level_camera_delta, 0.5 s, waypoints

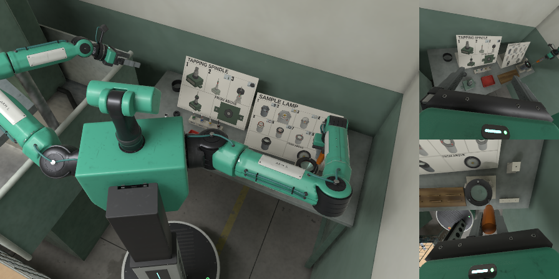R 470 1195 778, 1 100 -1, 96 -1 -29, 25. L -334 937 1098, 76 58 31, 53 -27 -80, 110. Base. Camera 2283, -1 81 59, 100 1 0

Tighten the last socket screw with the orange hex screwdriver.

R498503498500620498475 L500500500 B500500500
